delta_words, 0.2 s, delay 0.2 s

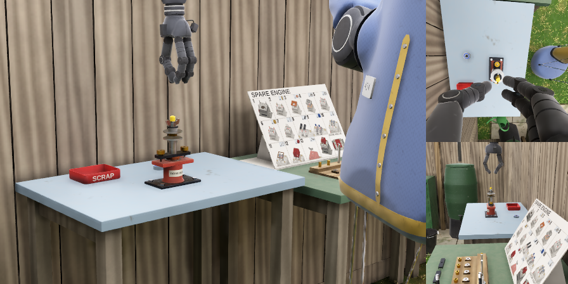R -106 200 2067, 4 100 -4, 62 -5 -78, 21, tips 0 -22 177, 15 21 178, -15 21 178. Base. Camera 1322, 0 19 98, 100 -1 0

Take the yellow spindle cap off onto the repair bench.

R right 1 away 1 tipaway 0 open 1t500500500i500500500m500500500 B501501512
